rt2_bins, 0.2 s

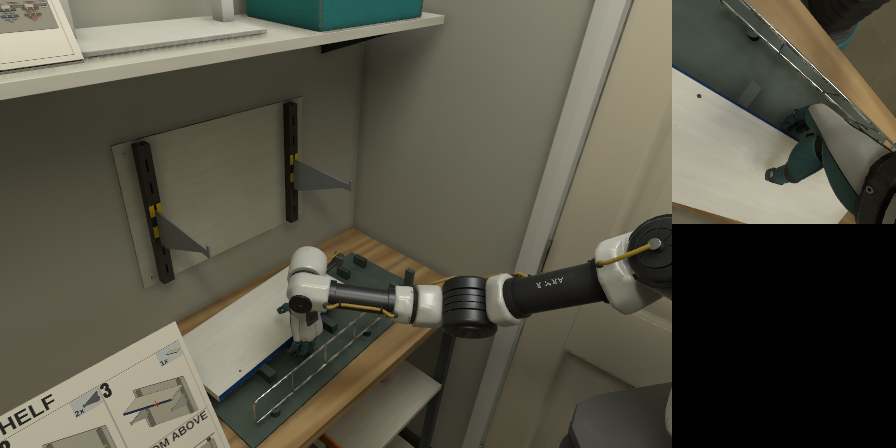R 470 -593 51, 43 -57 -70, -42 56 -71, 70, tips 15 3 125, 21 87 126, 4 90 125, -12 95 121, -28 87 109. Base. Camera 559 199 830, -19 -83 -53, -98 20 4

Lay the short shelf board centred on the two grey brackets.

0 127 129 127 126 127 128 107 128 133 128 128 125 128 128 123 128 128 122 128 128 127 128 128 128 128
